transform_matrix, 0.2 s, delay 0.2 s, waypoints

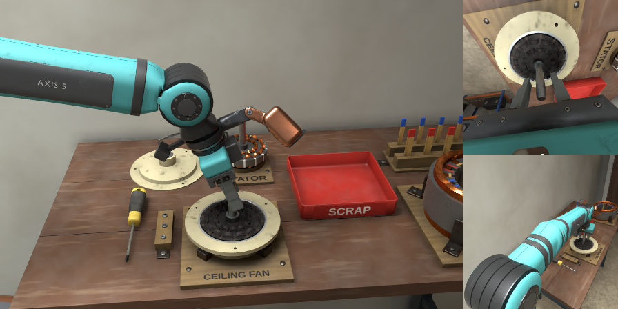R 625 270 108, 30 14 -94, -43 90 0, 40. Camera 841 -394 639, -26 80 -53, 95 30 -3
matrix: -0.850 -0.432 0.300 0.625 -0.408 0.902 0.143 0.270 -0.333 -0.001 -0.943 0.108; gripper: 0.040

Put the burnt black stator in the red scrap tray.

matrix: -0.850 -0.431 0.303 0.626 -0.408 0.902 0.142 0.270 -0.335 -0.003 -0.942 0.105; gripper: 0.000
